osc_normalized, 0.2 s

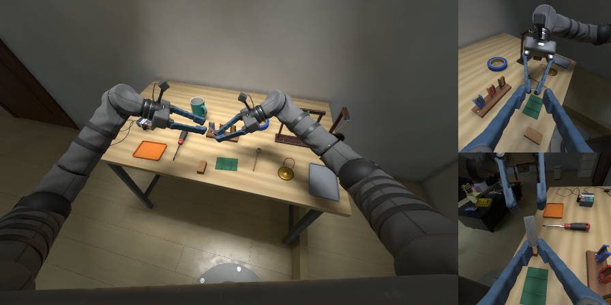R 584 24 161, -12 86 -50, 99 14 0, 8. L 576 84 227, 12 -86 -50, -99 -14 1, 34. Camera 97 -2 642, 64 -2 -77, -3 -100 0

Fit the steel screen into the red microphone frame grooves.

[0.000, 0.000, 0.000, 0.000, 0.000, 0.000, 1.00, 0.006, -0.038, -0.033, 0.000, 0.000, 0.000, 0.45]
